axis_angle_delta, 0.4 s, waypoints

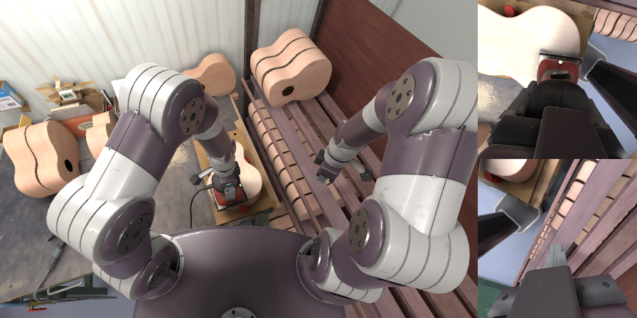R 333 -255 1019, 1 0 -100, 86 -50 1, 0. L 321 51 969, -1 -2 -100, -94 -34 2, 80. Base. Camera 11 3 1660, 52 1 -86, 2 -100 0

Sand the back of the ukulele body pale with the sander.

right position: -0.1 -0.2 0.0; rotation: 0.98 -0.19 -0.03 0.1; gripper: 0.0
left position: 1.5 1.5 -0.4; rotation: 0.39 0.92 0.03 0.9; gripper: 7.0
base: 0.0 0.0 0.0
